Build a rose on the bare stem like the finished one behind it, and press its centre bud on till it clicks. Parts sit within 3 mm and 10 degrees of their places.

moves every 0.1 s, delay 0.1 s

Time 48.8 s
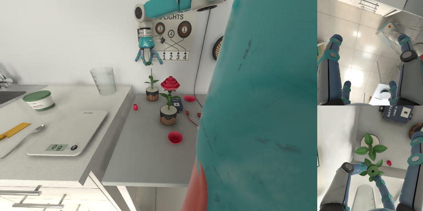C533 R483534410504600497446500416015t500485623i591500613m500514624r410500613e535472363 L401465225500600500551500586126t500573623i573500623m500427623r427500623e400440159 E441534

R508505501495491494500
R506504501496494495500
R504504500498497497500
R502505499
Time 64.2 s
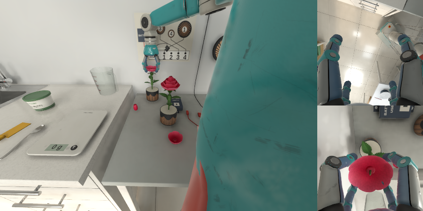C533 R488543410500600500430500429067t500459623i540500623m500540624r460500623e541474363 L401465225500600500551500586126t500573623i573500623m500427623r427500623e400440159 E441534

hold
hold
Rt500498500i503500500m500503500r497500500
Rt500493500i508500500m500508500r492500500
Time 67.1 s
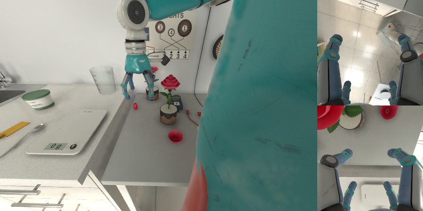C533 R485546334500600501429500430090t500448623i552500623m500552624r448500623e547471363 L401464225500600500551500586126t500573623i573500623m500427623r427500623e400440159 E441534

R529532467
R536531476
R543529486
R547526496
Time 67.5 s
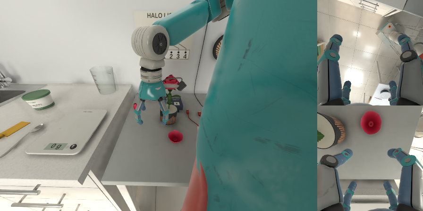C533 R499560322500600500429500430090t500448623i552500623m500552624r448500623e553479362 L401464225501600500551500586126t500573623i573500623m500427623r427500623e400440159 E441534

R546523501
R533520503
R519518502
R508511501
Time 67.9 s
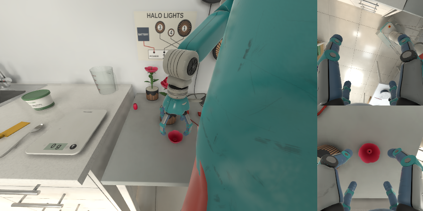C533 R515571322500600500429500430090t500448623i552500623m500552624r448500623e563479361 L401464225500600500551500586126t500573623i573500623m500427623r427500623e400440160 E441534

hold
hold
hold
hold
hold
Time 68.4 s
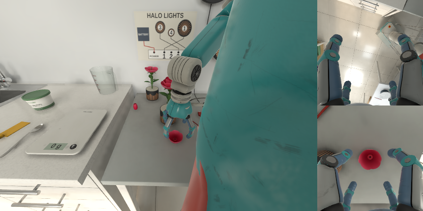C533 R516573323500600500429500430090t500448623i552500623m500552624r448500623e563480361 L401464225500600500551500586126t500573623i573500623m500427623r427500623e400440159 E441534

R500499500
R500499500
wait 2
R501507500t500506500i492500500m500493500r508500500
R501516500i490500500m500490500r510500500
R502522500i495500500r504500500
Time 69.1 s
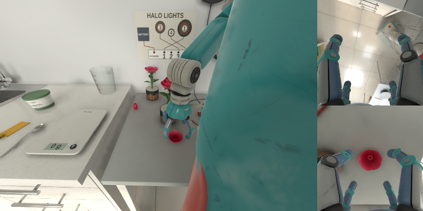C533 R516576323500600500429500430081t500452623i547500624m500547624r454500623e563482360 L401464225500600500551500586126t500573623i573500623m500427623r427500623e400440160 E441534

R502522499i495500500m500496500r505500500
R502518499t500501500m500498500
R501513499t500502500
R500506500t500501500i499500500r501500500
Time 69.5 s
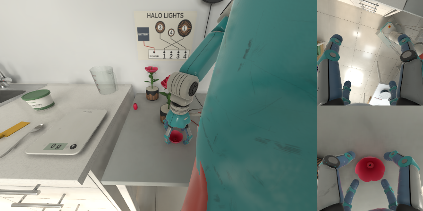C533 R516584323500600500429500430075t500454623i543500624m500543624r457500623e562487360 L401464225500600500551500586126t500573623i573500623m500427623r427500623e400440159 E441534

R500501500t500502499i497500499m500496499r503500499
Rt500503500i499500500m500499500r501500500
Rt500502500i497500500m500497500r503500500
Rt500504500i496500500m500496500r504500500
Rt500511500i495500500m500495500r505500500
Ri495500500m500495500r505500500
